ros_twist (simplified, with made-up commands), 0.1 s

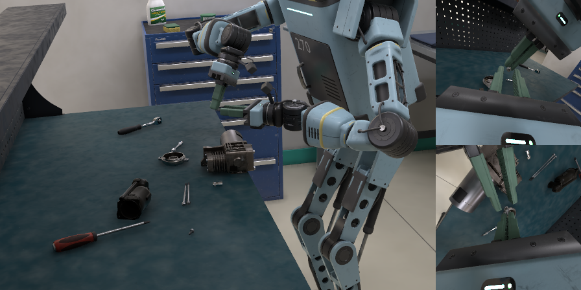R 430 26 172, 42 17 -89, 59 69 42, 3. L 405 55 162, 75 -66 0, -66 -75 -1, 21. Base. Camera 969 1721 697, -29 -89 -34, -95 32 -5

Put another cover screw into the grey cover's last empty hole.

right_twist: {linear: {x: 0.000, y: 0.000, z: 0.000}, angular: {x: 0.00, y: 0.00, z: 0.00}}
right_gripper: {position: 0.000}
left_twist: {linear: {x: 0.036, y: -0.029, z: -0.006}, angular: {x: 0.00, y: 0.00, z: 0.00}}
left_gripper: {position: 0.021}
cmd_vel: {linear: {x: 0.000, y: 0.000}, angular: {z: 0.00}}
